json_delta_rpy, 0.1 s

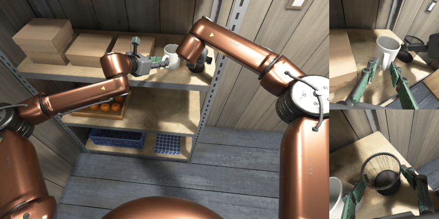R 841 -79 520, 72 -21 -66, -28 -96 0, 93. L 783 88 537, 73 -51 -45, -58 -82 0, 35. Camera 148 8 1034, 59 6 -80, 10 -99 0

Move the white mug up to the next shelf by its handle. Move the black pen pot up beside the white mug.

{"right": {"position": {"x": -1.5, "y": 0.3, "z": 0.0}}, "left": {"position": {"x": -1.4, "y": 1.0, "z": 0.2}}}
